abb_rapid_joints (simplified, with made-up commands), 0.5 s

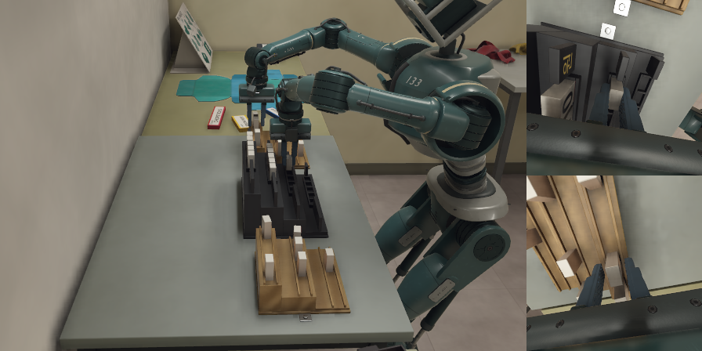R joints 106 55 -112 92 -81 81 -55, 493 -318 103, 0 0 -100, 100 0 0, 30. L joints 105 2 -109 90 106 -71 173, 409 -61 86, 0 -1 -100, -100 -1 0, 15. Torso joints 334. Base. Camera 559 1371 758, -5 -89 -45, -100 5 2
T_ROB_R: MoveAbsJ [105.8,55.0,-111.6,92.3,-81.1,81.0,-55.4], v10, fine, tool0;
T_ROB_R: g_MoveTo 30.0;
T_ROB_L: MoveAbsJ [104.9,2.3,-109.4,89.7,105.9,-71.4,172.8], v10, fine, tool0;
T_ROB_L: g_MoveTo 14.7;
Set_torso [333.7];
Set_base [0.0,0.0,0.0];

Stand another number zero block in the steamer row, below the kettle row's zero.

T_ROB_R: MoveAbsJ [105.9,55.1,-111.6,92.3,-81.1,81.0,-55.4], v10, fine, tool0;
T_ROB_R: g_MoveTo 0.0;
T_ROB_L: g_MoveTo 29.7;
Set_base [-0.1,-0.1,0.0];
